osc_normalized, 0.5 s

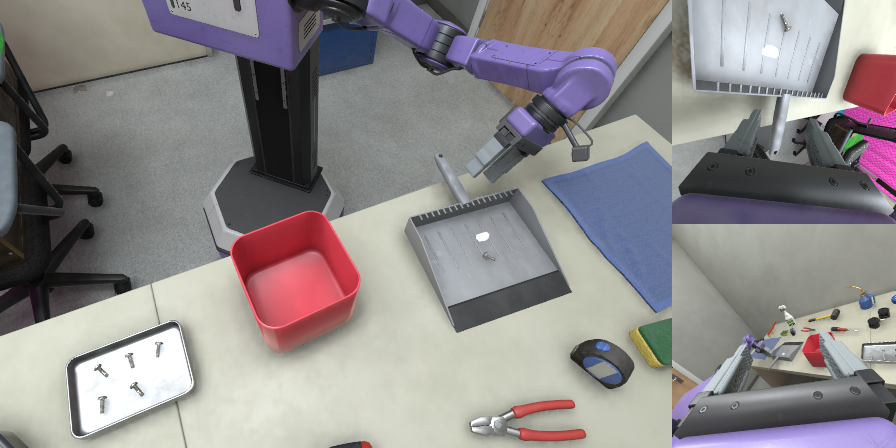R 401 -73 450, 17 98 -7, 92 -18 -36, 94. L 190 583 99, 40 -40 -82, 56 -60 57, 62. Camera 745 466 648, -52 -15 -84, -35 93 5

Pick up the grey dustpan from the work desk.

[0.000, 0.000, 0.000, 0.000, 0.000, 0.000, -1.00, 0.109, -0.083, -0.233, 0.000, 0.000, 0.000, 0.12]
